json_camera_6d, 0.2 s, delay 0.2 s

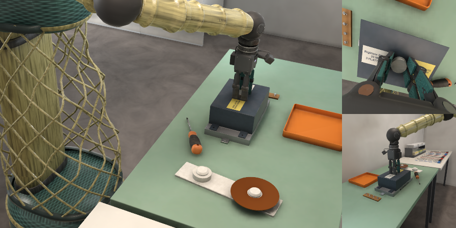R 235 -75 1550, -3 84 55, -40 49 -77, 36. Camera 1701, 3 -84 -54
{"arm": {"position": [0.235, -0.075, 1.550], "rotation": [0.915, 0.243, -0.323, -0.403, 0.490, -0.773], "gripper": 0.036}}

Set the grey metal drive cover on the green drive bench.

{"arm": {"position": [0.235, -0.101, 1.533], "rotation": [0.915, 0.241, -0.323, -0.402, 0.490, -0.773], "gripper": 0.026}}
